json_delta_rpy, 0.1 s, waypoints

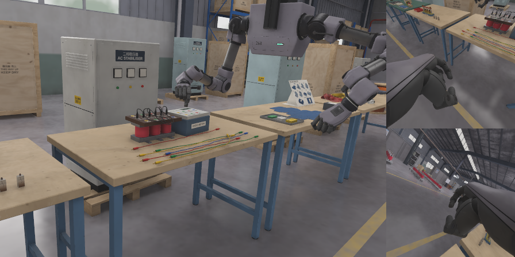R 512 -171 285, 43 43 -80, 62 51 60, 10, tips 16 29 109, 22 64 109, 5 44 74, -11 40 66, -27 37 59. L 302 396 255, -41 -30 -86, -82 55 19, 10, tips 16 -29 108, 22 -63 109, 5 -44 74, -11 -40 66, -27 -38 59. Base. Camera 1595 776 552, -74 -62 -26, -65 76 7

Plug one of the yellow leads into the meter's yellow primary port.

{"right": {"position": {"x": -0.3, "y": -0.4, "z": 0.0}, "rotation": {"roll": -0.3, "pitch": 0.6, "yaw": -0.3}, "thumb": {"thumb_x": -0.2, "thumb_y": 0.7, "thumb_z": -0.2}, "index": {"index_x": 0.2, "index_y": -0.9, "index_z": 0.0}, "middle": {"middle_x": 0.0, "middle_y": 0.0, "middle_z": -0.1}, "ring": {"ring_x": 0.0, "ring_y": 0.0, "ring_z": -0.1}, "little": {"little_x": -0.3, "little_y": -0.1, "little_z": 0.6}}, "left": {"position": {"x": -0.3, "y": -0.5, "z": -0.3}, "rotation": {"roll": 0.0, "pitch": -0.3, "yaw": 0.1}, "grip": 0.11, "thumb": {"thumb_x": 0.1, "thumb_y": -0.1, "thumb_z": 0.0}, "index": {"index_x": 0.1, "index_y": 0.0, "index_z": 0.0}, "middle": {"middle_x": 0.0, "middle_y": 0.0, "middle_z": 0.6}, "ring": {"ring_x": 0.0, "ring_y": 0.1, "ring_z": 0.3}, "little": {"little_x": 0.0, "little_y": -0.1, "little_z": -0.7}}, "base": {"forward": -30.7, "left": -64.2, "turn_left": -0.1}}
